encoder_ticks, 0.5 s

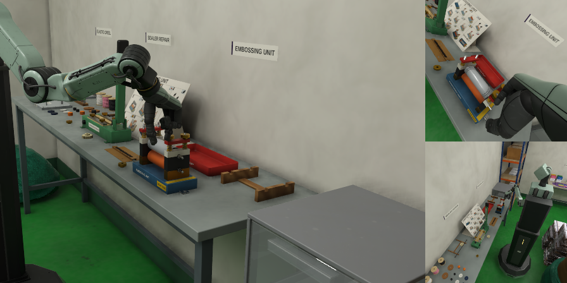R joints -28 41 71 37 -103 -70, 574 406 184, 0 0 -100, -34 94 0, 22, tips 19 27 149, 20 85 150, 8 53 90, -13 48 80. Torso joints 688. Base. Camera 1737 -219 534, -79 55 -26, 57 82 3
1726,2517,2855,2474,882,1249,22,19,27,149,20,85,150,8,53,90,-13,48,80,688,0,0,2048

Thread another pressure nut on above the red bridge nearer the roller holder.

1676,2515,2853,2465,905,1283,23,20,26,149,19,86,150,8,53,90,-13,48,80,687,0,0,2049
